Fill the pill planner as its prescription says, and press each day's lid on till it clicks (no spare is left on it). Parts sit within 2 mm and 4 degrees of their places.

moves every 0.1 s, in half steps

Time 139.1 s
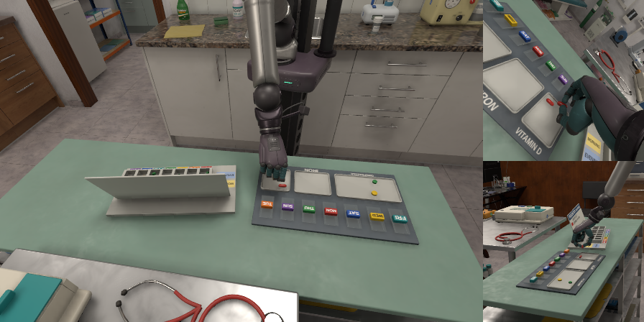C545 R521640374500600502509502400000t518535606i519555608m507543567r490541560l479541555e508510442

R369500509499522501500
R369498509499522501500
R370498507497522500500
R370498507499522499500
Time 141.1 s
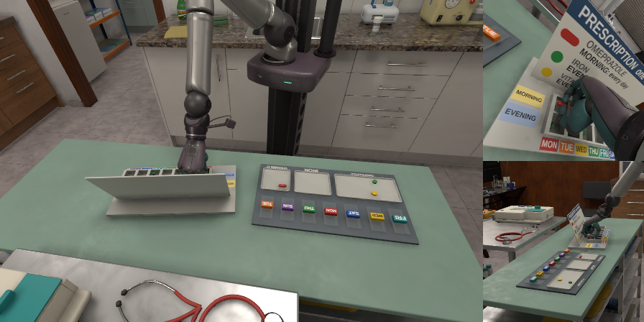C545 R466646376500600500482500402002t517533607i519557608m507543567r490541560l479541555e477523456

Rt500496501i499506500m500500501r500500501
Rt500499499i499505500m500500504r500500502l500499502
Rm500500505r500499504l500498503
Rm500500505r500499504l500499504
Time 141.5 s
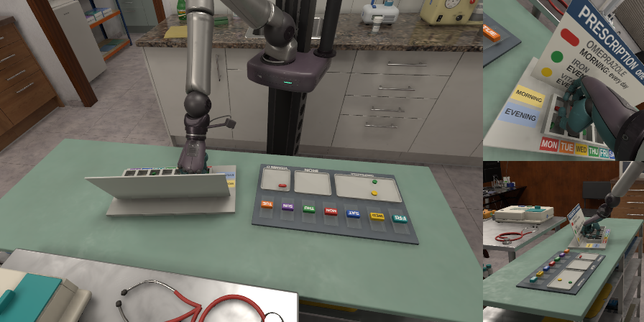C545 R466646376500600500482500402007t517531606i518563608m507543571r490540563l478539557e477522456

Rr500500502l501499502
Rm500500502r500500502l501500502
hold
Rl500500501
hold
R500496503
R502484504500498500500
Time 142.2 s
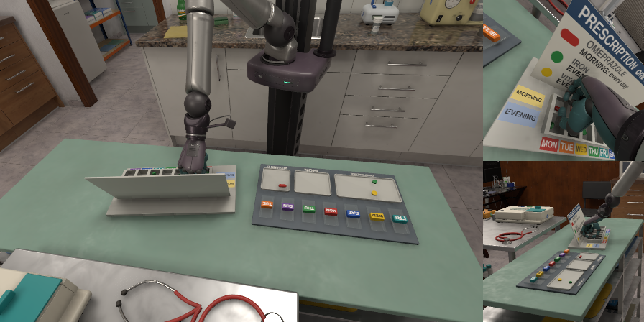C545 R466645377500600500482500402007t517531606i518563608m507543574r490540566l479539559e477522456

R505470510
R511460523500494500500
R518460540500494500500
R524466554500492500500
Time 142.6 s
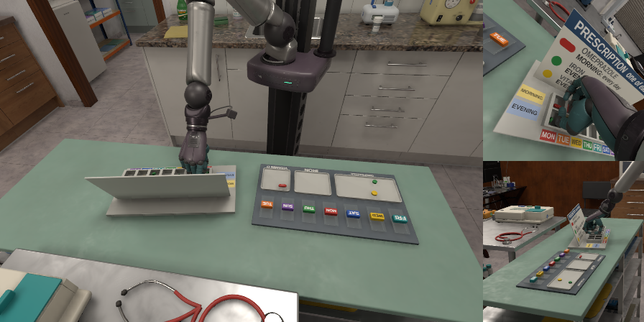C545 R468639381499600500485500401007t517531606i518563608m507543574r490540566l479539559e477518461

R527470557499492499500
R524476551
R521480540501496499500
R511488523
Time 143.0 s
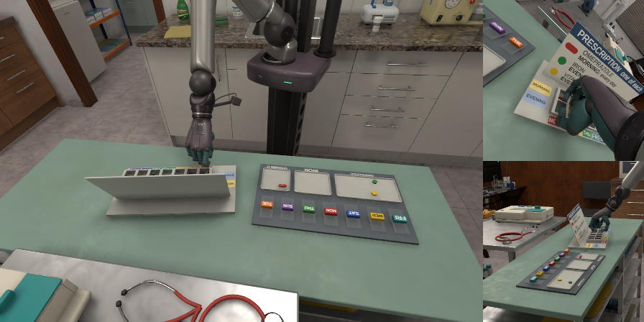C545 R472635389500600500488500401007t517531606i518563608m507543574r490540566l479539559e477513469

R506494511
hold
hold
hold
Rt512506503i499508504m499500506r500500502
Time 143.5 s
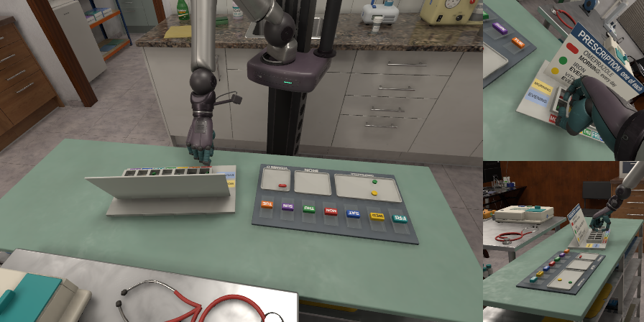C545 R472635390500600501488501401007t517531606i518563608m507543574r490540566l479539559e478513470

Rt534522500i499537510m498510531r499500516l500499504
Rt546539489i502562502m497552551r496526548l497508529
Rt536552475i505565488m498597531r491577547l487542544
Rt510554467i508542483m500596501r493598519l478576526
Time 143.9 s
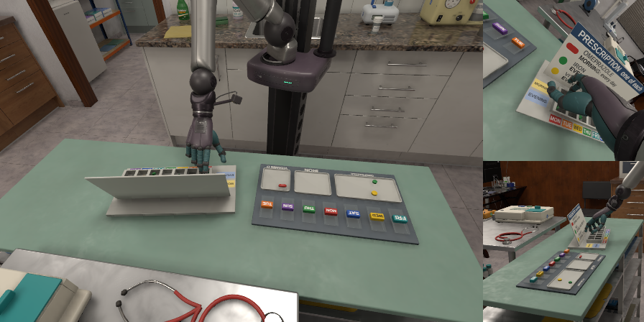C545 R472635390500600501488501401031t568574594i520629609m503612626r484584621l471558599e478513470

Rt491540473i507517488r496578489l481571502
Rt486521486i505507493m501519486l491538489
Rt494502501i499494506m500501499r500510491l499510493
Rt497486510i492462524m499464517r501481511l500497502
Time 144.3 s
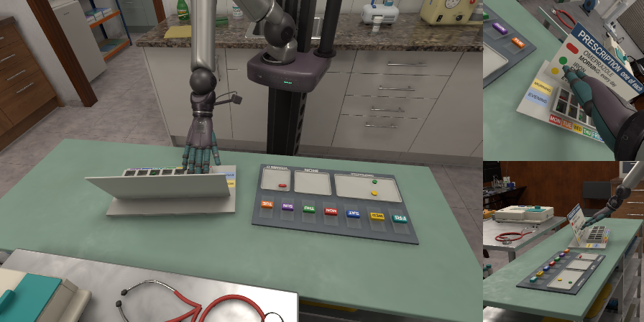C545 R472635390500600501488501401024t557603575i525636604m504646609r483640602l458614593e478513470

Rt492471514i490430528m500415506r504429513l508463511
Rt480459509i495420515m502405471r507404480l517430492
Rt469454497i499446502m502433453r506424454l518433467
Rt474467494i501476497m502476463r504467452l519464457
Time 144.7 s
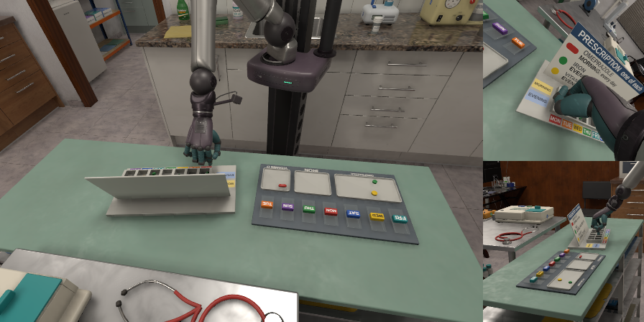C545 R472635390500600501488501401000t533557585i517551625m506545585r490541581l476541578e478513470

Rt483480494i500493498r501495476l509493475
Rt493494498i500499500m500499494r500500492l501499492
R499498501t499498499i500497499m500500495r500500497l500500496
R483498501t498499499
